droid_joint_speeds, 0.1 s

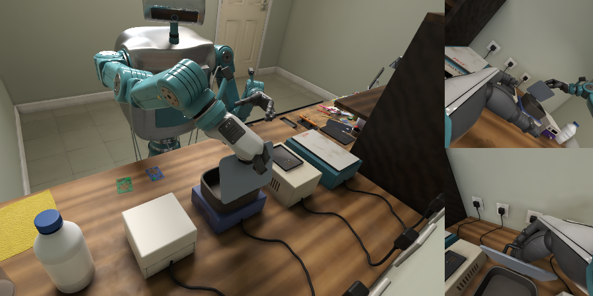R joints 110 4 -16 25 44 -75 18, 770 -124 1103, 3 57 -82, 100 1 4, 0, tips 14 38 124, 21 52 125, 4 49 124. L joints 28 12 -5 140 37 -59 84, 516 91 1050, 31 -95 1, -95 -31 -4, 96, tips 15 12 123, 21 -106 124, 4 -106 125. Torso joints 184. Camera 1024 -445 1433, -61 51 -61, 57 81 12

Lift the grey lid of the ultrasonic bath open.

[-0.24, 0.10, 0.00, 0.54, -0.04, -0.03, 0.19, 0.98, 0.000, 0.000, 0.000, 0.000, 0.016, -0.002, 0.000, 0.011, -0.001, 0.00, 0.00, -0.01, 0.00, -0.01, 0.00, 0.00, 0.00, 0.000, 0.000, 0.000, 0.000, 0.000, 0.000, 0.000, 0.000, 0.000, 0.000]
